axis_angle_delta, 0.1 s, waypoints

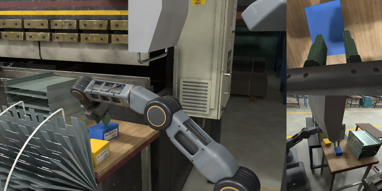R 612 -219 836, -11 -58 -81, -98 21 -2, 33. Camera 40 834 1225, 34 -91 -23, -94 -35 1

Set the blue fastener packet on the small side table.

position: 1.3 -0.9 -0.1; rotation: 0.91 -0.14 0.39 5.9; gripper: 8.2
